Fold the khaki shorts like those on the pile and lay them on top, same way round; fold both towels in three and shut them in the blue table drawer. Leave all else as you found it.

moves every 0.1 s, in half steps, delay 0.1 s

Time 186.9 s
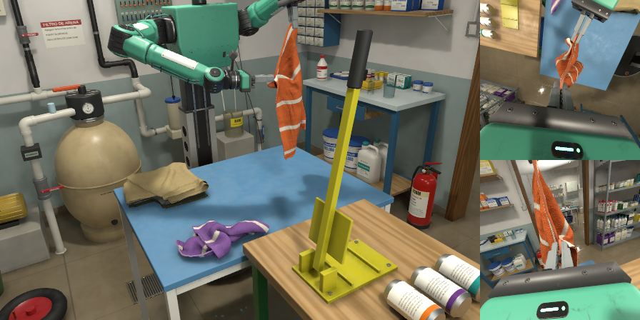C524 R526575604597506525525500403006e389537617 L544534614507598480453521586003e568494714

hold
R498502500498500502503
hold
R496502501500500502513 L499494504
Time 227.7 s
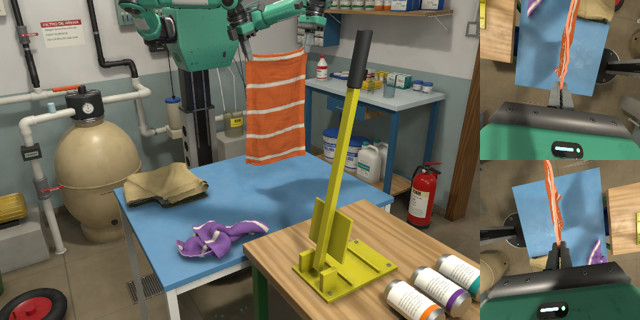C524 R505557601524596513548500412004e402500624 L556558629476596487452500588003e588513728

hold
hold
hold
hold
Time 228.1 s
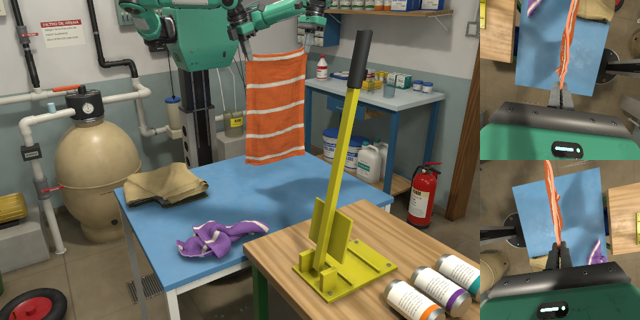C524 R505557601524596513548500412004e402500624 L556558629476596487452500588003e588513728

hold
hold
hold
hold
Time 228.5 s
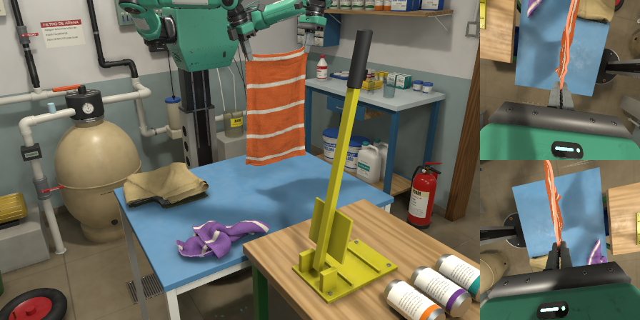C524 R505557601524596513548500412004e402500624 L556558629476596487452500588003e588513728

hold
hold
hold
hold
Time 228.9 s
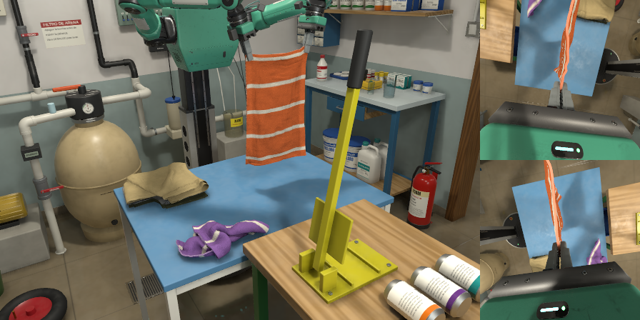C524 R505557601524596513548500412004e402500624 L556558629476596487452500588003e588513728

hold
hold
hold
R503502487498500498500 L506502489498498498500e491498486
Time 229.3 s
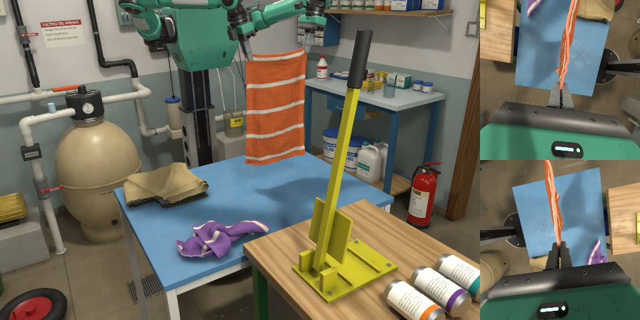C524 R505557601524596513548500412004e402500624 L556558629476596487452500588003e588513728

R510506471495500497500 L515506474495498497500
R517512456493500495500 L522510459493500495500
R523516444489500494500e538518496 L530516447489500494500
R526520439487500495500e543518499 L531520443486500493500
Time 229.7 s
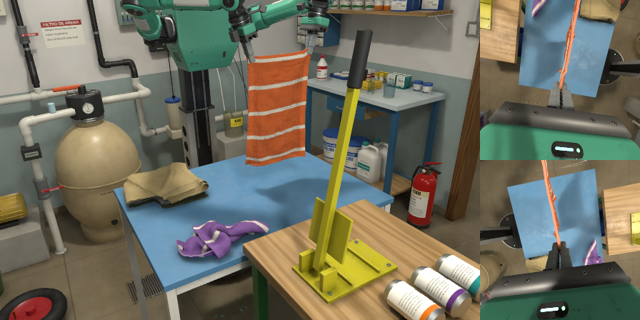C524 R507559595526596510548497412004e405502624 L559559624477596484452503588003e586513725

R525522442487500495500 L532522447486500493500
R526526446486500493500 L530526449486500493500
R525528450486500493500 L529528451488498492500e478522464
R523536452486500493500 L527536452488498492500e479526466
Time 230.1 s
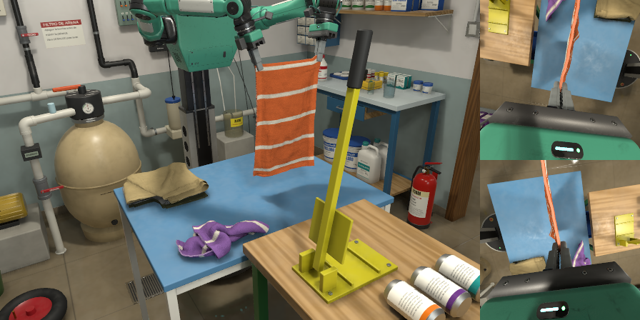C524 R514564582530595502548486413004e412506623 L566565611481595475453513587003e583517719

R518540460486500493500 L523540461486500493500e487528474
R502540489 L505542493489500494500e506524499
R485536526495502497500 L487534527493500495500e521512524
R472524551 L474524552e528504535
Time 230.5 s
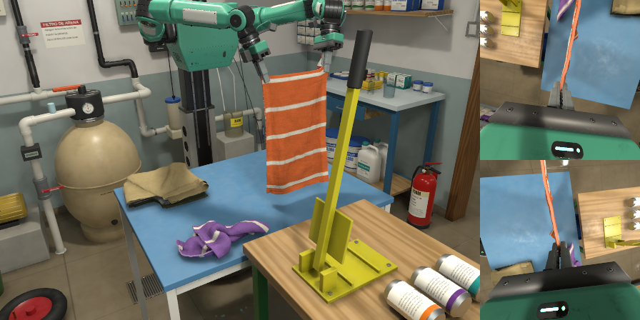C524 R518573574534594495548478415004e416512622 L570574603486594468453522586003e582522716

R466514562498500498500 L468516562e526500536
R464514562 L464514564
R465516560502500502500 L466516562502500500500
R467518560 L467516560502500502500
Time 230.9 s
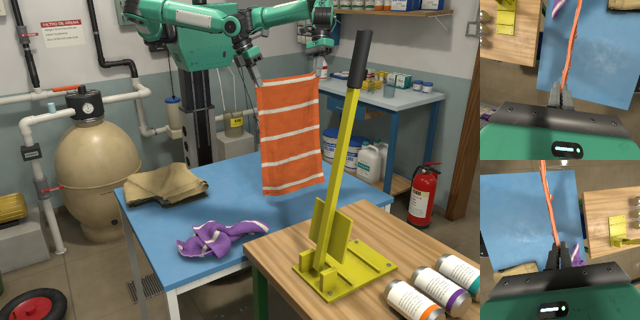C524 R512578586535593492547475415004e405509622 L564578614487593466454524585003e588521726

R467514560502500502500 L469514559504500501500
R465512560502500502500e474486503 L468514562504500501500e516498529
R466512562502500502500e478486504 L466514562502500502500e514496530
R466516562504500501500e478492502 L466516562502500502500e514500530
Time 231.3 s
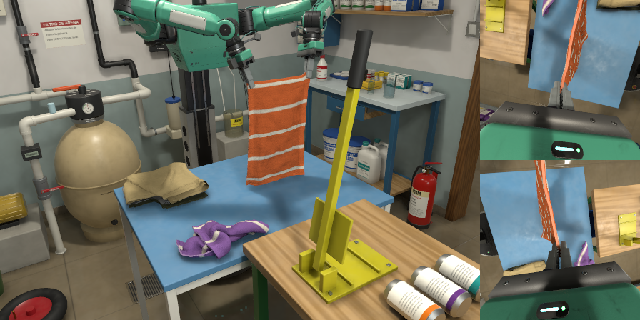C524 R504582600534594494547478415004e396504623 L557583628486594469453522586003e594520736

R467520560 L465516560502500502500e514506528
R468522555502500502500 L467520558502500502500e511506524
R469524557503500504500 L468526555502500502500e511508524
R469524557503500504500 L468526555502500502500e508508519
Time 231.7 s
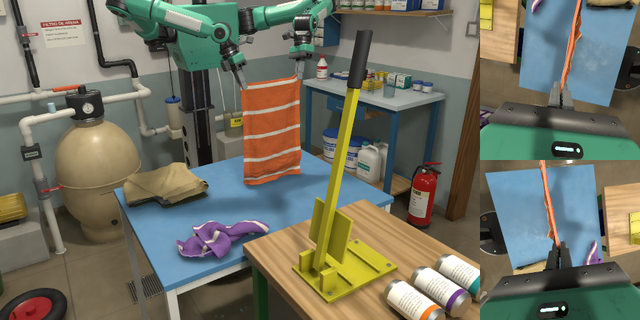C524 R497587612533594496547480414004e391502623 L550587641485594470453520586003e597521743

R469524557502500502500 L469526557502500502500e508508519
R468530555504500501500 L468528555502500502500e508508519
R470532553 L468532555502500502500
R470536551502500502500e491518494 L470536551502500502500
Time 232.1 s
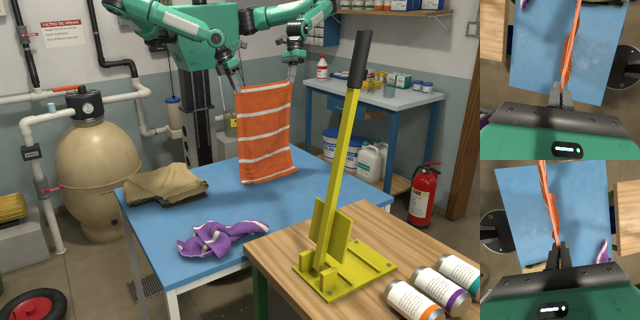C524 R491593624532595498547483414004e388502624 L543594653484595472453518586003e599523748

R472538551502500502500e487534488 L473538548502500502500
R473542548502500502500e491536487 L473540546502500502500
R473544546502500502500e498530490 L473544546502500502500
R475546546502500502500e493542487 L475546546504500501500
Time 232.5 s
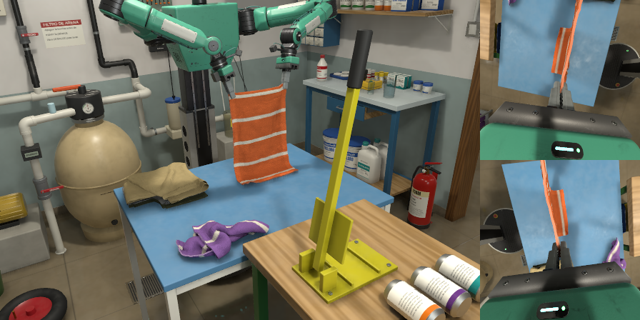C524 R485602634531595500547484413004e385507622 L538602663483595473453516587003e600526751

R475548546502500502500e495550487 L477546546
R476548542504500501500 L476548542502500502500
R476548542504500501500 L476550542505500503500
R478550541505498503500 L478550541505500503500
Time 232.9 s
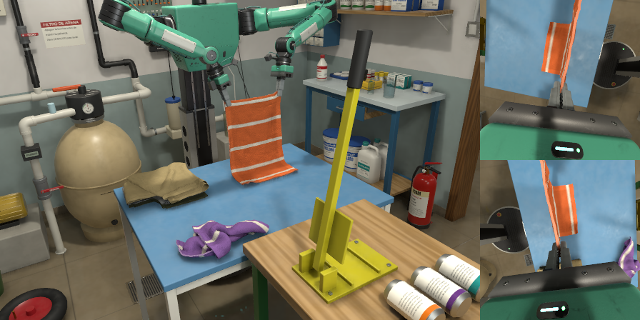C524 R481611642530595502547486413004e384514620 L533611671482595475452514587003e601530752

R477552539505498503500e496560489 L477552539505500503500
R479554537505500503500e494566489 L479554537505500503500
R478556533505502503500e502550491 L479554535507500503500
R485542526504500501500 L483542528
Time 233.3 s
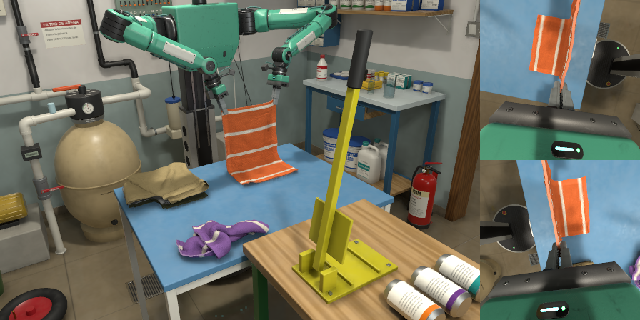C524 R476624651528596505548491413004e384527618 L529625680479596479452509587003e601538752

R489528518502500502500 L489528518
R492516512 L494514511502500500500
L499504504
hold
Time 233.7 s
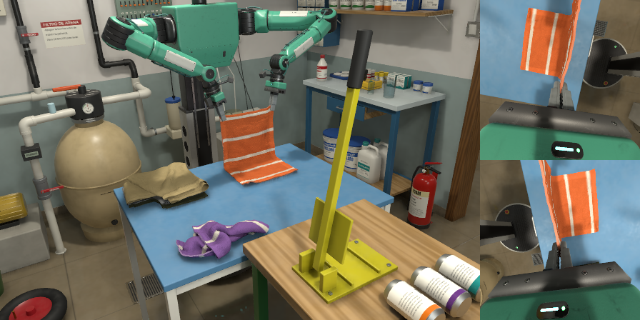C524 R474630654527596507548493413004e385530617 L527630683479596481452507587003e601540752

hold
hold
hold
hold
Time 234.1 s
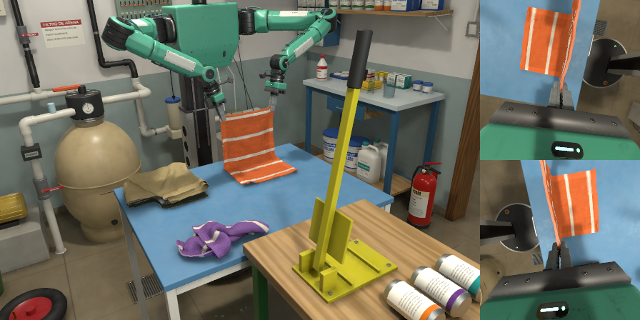C524 R474630654527596507548493413004e385530617 L527630683479596481452507587003e601540751

R498498500
hold
hold
hold
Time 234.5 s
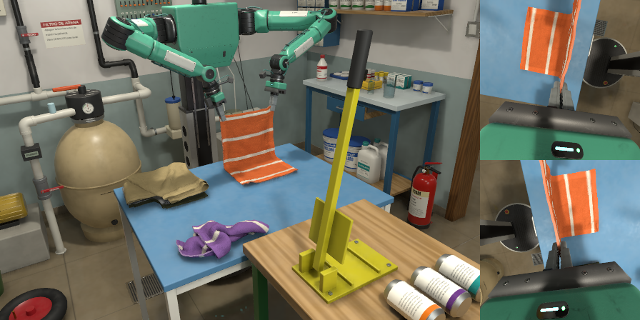C524 R474630654527596507548493413004e385530617 L527630683479596481452507587003e601540751

hold
hold
hold
hold
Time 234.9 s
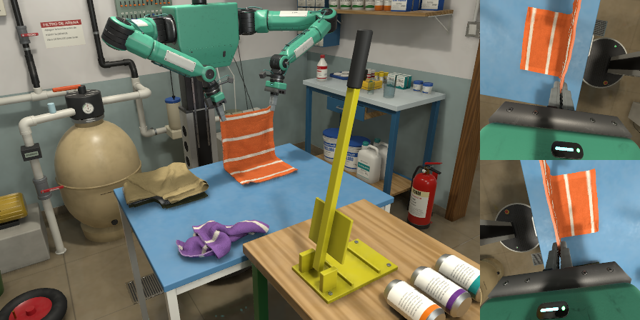C524 R474630654527596507548493413004e385530617 L527630683479596481452507587003e601540751

hold
hold
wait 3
R496500503 L496500503
R495510507502500500500 L493508507500500502500
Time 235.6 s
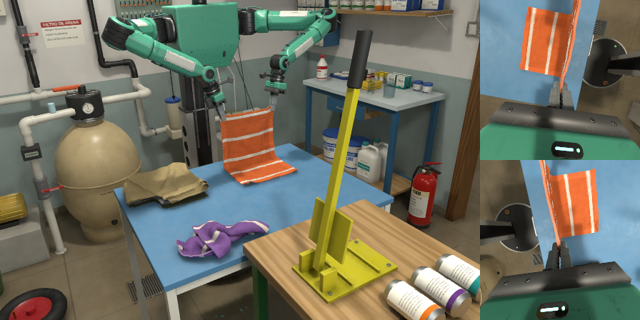C524 R474630654527596507548493413004e385530617 L527630683479596481452507587003e601540751

R491520514502500502500 L491520514502500502500
R488534521505500503500 L488534521504500501500
R485542526505500503500e502544498 L487542525505500503500e496522491
R485548526505500503500e492560500 L487548527505500503500e496520489
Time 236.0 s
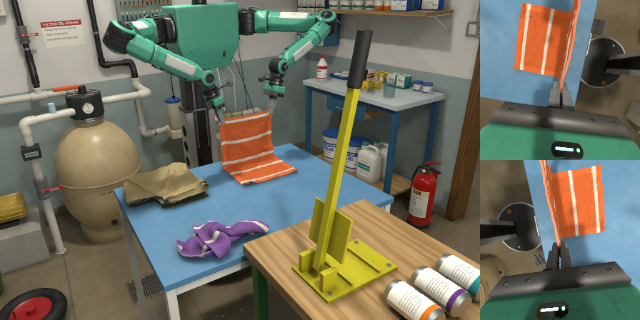C524 R472637658525596510548496412004e385537617 L525637687477596483452504588003e601544751

R484548524505500503500 L487546525507500503500e493526487
R486548521507500503500 L486548523509500504500e493530487
R488550521509500504500 L488550521509500506500e493526485
R490550520514500507500 L490552520512500508500e492524483
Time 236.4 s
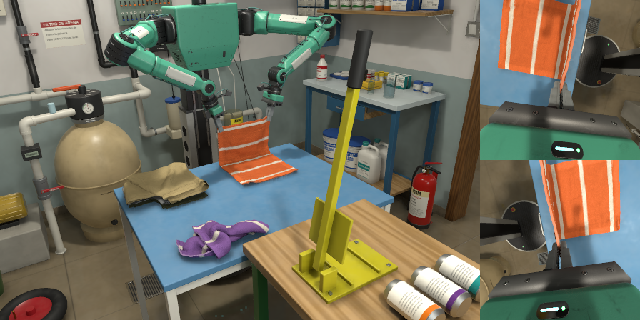C524 R469648662523596515548502412004e386546617 L522648691474596489452497588003e600550748

R489550518516500509500e505544505 L490550520516500507500e489528478
R489552517516500509500e495556507 L491552518518500509500e490530480
R488552513518500509500e502550508 L490550512518500511500e487530476
R495544505520500510500 L495544507520500510500e484528473
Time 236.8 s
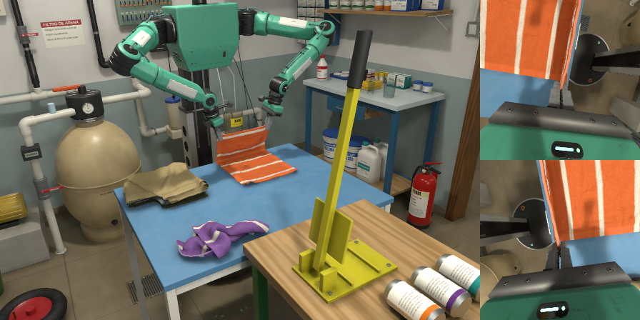C524 R467658665517595525548514413004e386554618 L521658694469595499452486587003e598554745

R500540498523500512500 L500540502523500512500e484526471
R503536493523500514500 L507536494523500512500
R506534489523500514500 L508534488523500514500
R507532484523500512500 L507532486525500513500
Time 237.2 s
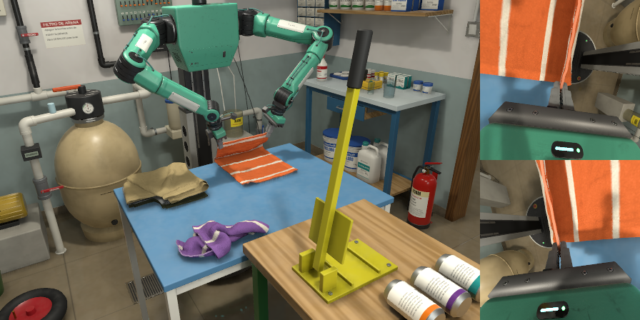C524 R468666664508591541545533417004e390561619 L521667693461591514454468583003e595560740

R507530484523500512500 L507532486525500511500
R507530482523500512500 L511530483523500512500
R510530478523500512500 L512528479523500512500
R512528477521500514500 L512528479523500512500
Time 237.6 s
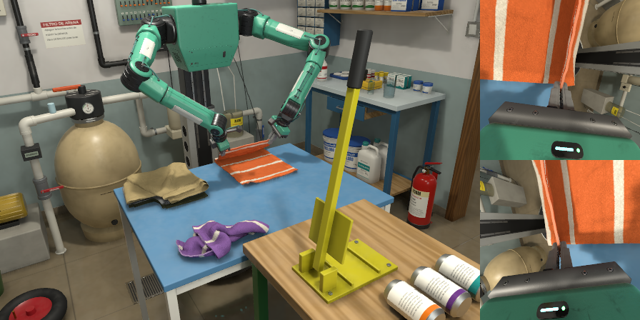C524 R470674659500582558541553426004e396573622 L524675688451581531459447574003e589571733

R511526475521500514500 L514526477523500512500
R511526475520500510500 L514528477520500510500
R513528473518500509500 L515528474518500509500
R512522477514500507500 L512522479514500507500
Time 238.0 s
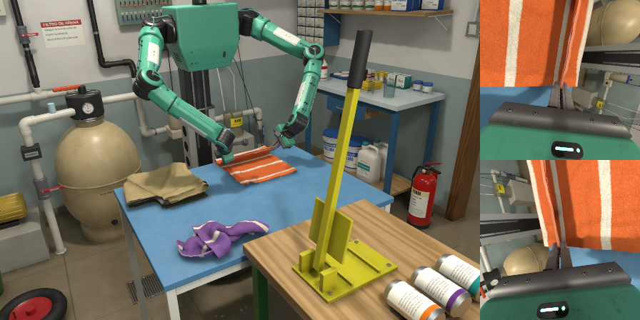C524 R473680654494572569536566434004e403580625 L526680683445572542464434566003e583578728

R507514484509500506500 L509514486509500504500e465522470
R503506493 L505506495506500501500
hold
hold
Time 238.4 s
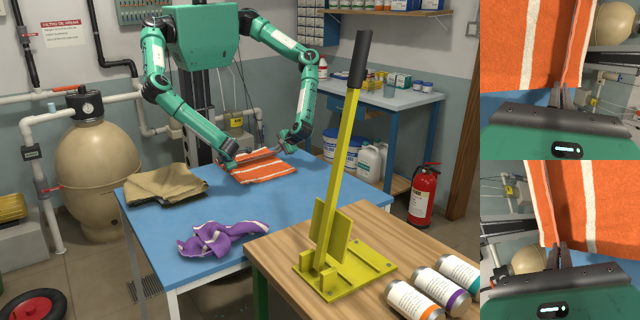C524 R475683651491568573534571438004e410585629 L528683680443568547466429562003e576583723

L498498502
L498498502500500500510
L500498502500500500504
R498498500500500500507 L500498502500500500503
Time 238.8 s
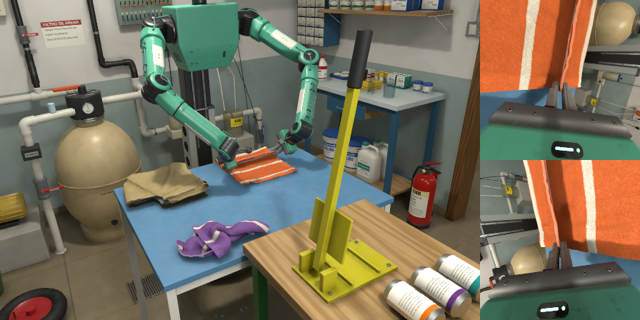C524 R475683651491568573534571438004e410585629 L528683680443568546466429562009e576583723

hold
hold
hold
L498498500
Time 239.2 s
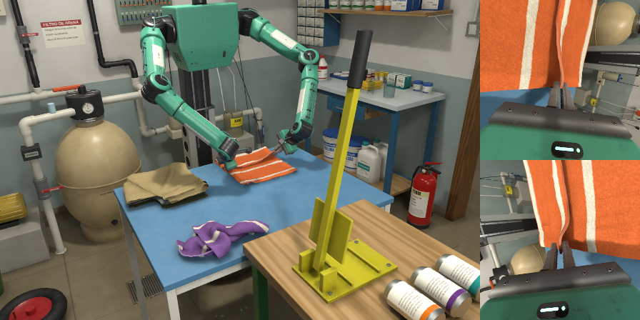C524 R475683651491568573534571438011e410585629 L528683680443568546466429562010e576583723

hold
R498498502500500500508 L498498502500500500508
L498498502
R500496500 L500496500
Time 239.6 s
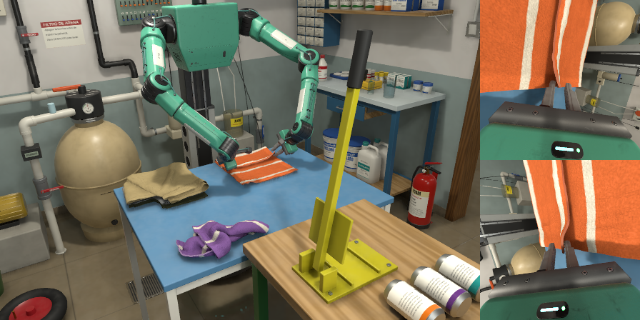C524 R475683651491568573534571438019e410585629 L528683680443568547466429562020e576583723

hold
R502496498498500500504 L500496498498500500503
R509488484496500499500 L509488484496500499500
R518480466493500497503 L519480465493502495504
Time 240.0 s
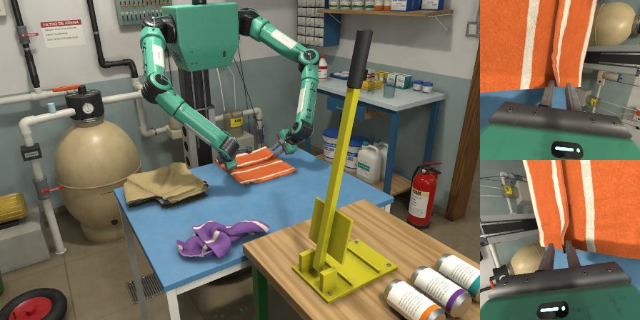C524 R476682649491569572534570437023e410584629 L529682679443568546466430563023e576583723

R522474459487498497500 L522474459490502492500
R521474461481496496504 L521474461487504486503
R519472463476494495500 L521472461484506481500e506458480
R519470463473492495503 L519470461481508479503e505454476
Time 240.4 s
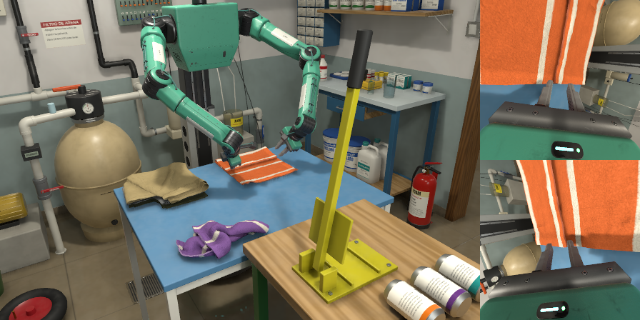C524 R481677640492578562538560430030e412578626 L534677670451577540462439570030e577576719

R519470463471492496500 L519468461481506477500
R521470463471494496500 L519470463479506478503
R521472463471496496500e512452487 L521472463480504480500
R521472463471496496505 L521472463480504480500
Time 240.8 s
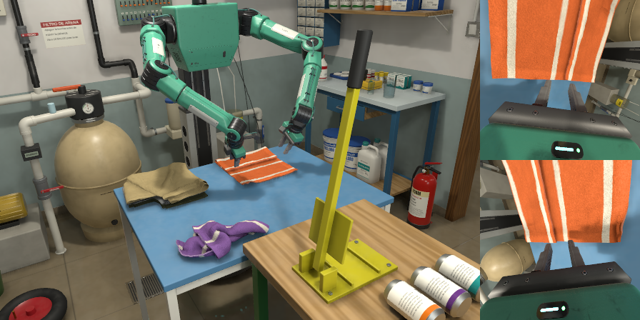C524 R485671632492589544543543421033e414568623 L538671661466589530457457579036e580567717

R521472463470496494500 L521472461478504480500
R519474463470496494500 L519474461478502480504e502462487
R519480463470498494500 L519480463480502480500
R519484463471498496500 L519482463480502480500
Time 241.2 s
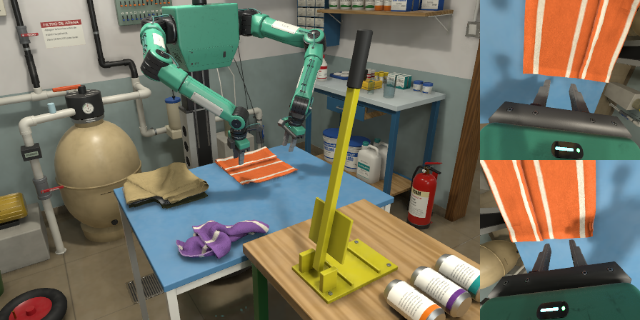C524 R490666624495597523547523414038e416559621 L543666653481597516453477585040e581558715

R520486459471498496500 L521486461478502480500
R522488459472498493500 L520488459478502480500
R516494470478498494500 L516494468483500485500
R509496482485500497500 L511496482488500490500
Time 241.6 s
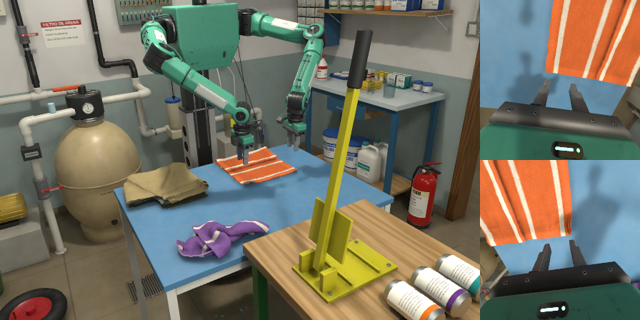C524 R495664615499600504548504413038e419554620 L548664645494600501452496588040e581554714

R503498493491500498500 L505496493
L500496498e495496495
R498498500
L496498503500500498500
